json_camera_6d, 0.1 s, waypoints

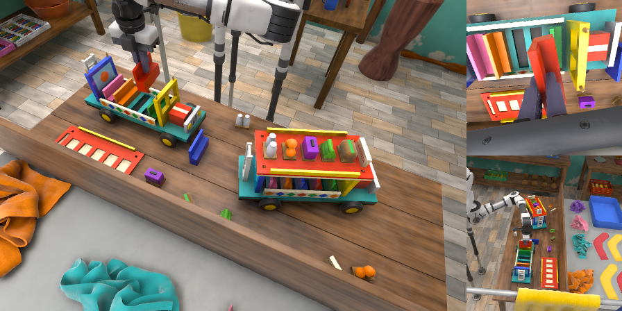R -262 -257 747, -7 57 82, 96 25 -10, 8. Base. Camera 721, 6 -57 -82
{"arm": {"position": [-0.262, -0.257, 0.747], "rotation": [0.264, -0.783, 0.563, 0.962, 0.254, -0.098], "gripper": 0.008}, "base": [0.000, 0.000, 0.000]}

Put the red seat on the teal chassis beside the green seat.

{"arm": {"position": [-0.275, -0.237, 0.793], "rotation": [0.281, -0.778, 0.562, 0.957, 0.268, -0.108], "gripper": 0.000}, "base": [0.000, 0.000, 0.000]}
